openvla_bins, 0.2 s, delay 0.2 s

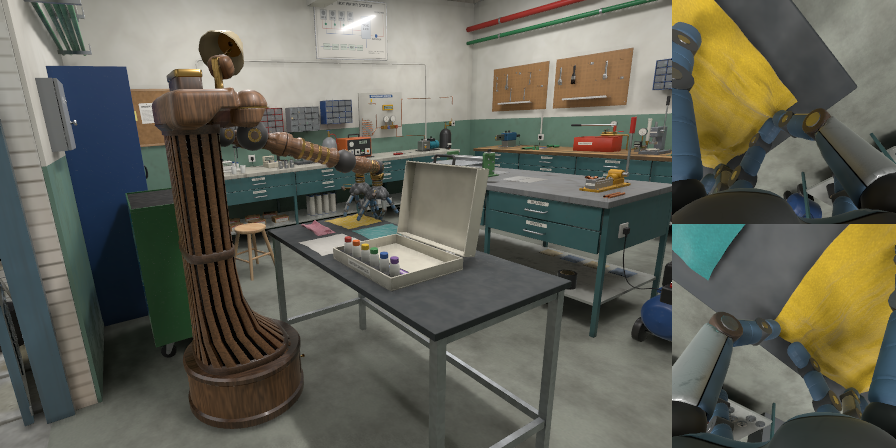R 243 -44 2305, 5 97 25, -50 -19 84, 19, tips 0 -19 178, 134 0 167, 0 19 175, -135 0 167. L 156 -79 2446, 6 96 26, -48 -20 85, 0, tips 0 -5 173, 116 0 177, -1 -19 177, -116 0 177. Base. Camera 590, -5 -97 -26

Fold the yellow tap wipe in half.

127 128 130 127 122 126 71 128 128 128 128 128 128 128 128 128 128 128 127 128 128 128 128 128 128 0 128 128 128 128 128 128 128 128 128 128 128 128 128 128 128
